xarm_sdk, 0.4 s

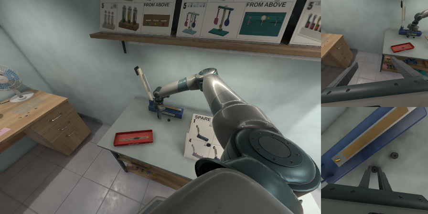R 639 -413 20, 0 0 -100, -98 18 0, 24. L 535 385 343, 57 -52 -64, -62 -78 9, 128. Base. Head -36 43. Camera 122 -48 731, 59 -43 -68, -59 -81 0
right.set_servo_cartesian([639.0, -413.4, 20.0, -179.9, -0.2, -100.3])
right.set_gripper_position(158)
left.set_servo_cartesian([535.0, 385.0, 343.1, 172.1, -50.1, -32.1])
left.set_gripper_position(850)
base.move(0.0, 0.0, 0.0)
head.move(-36.1, 43.0)

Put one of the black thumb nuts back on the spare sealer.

right.set_servo_cartesian([642.4, -415.6, 93.2, -179.4, -0.6, -64.1])
right.set_gripper_position(93)
left.set_servo_cartesian([535.1, 385.1, 343.1, 172.2, -50.2, -32.1])
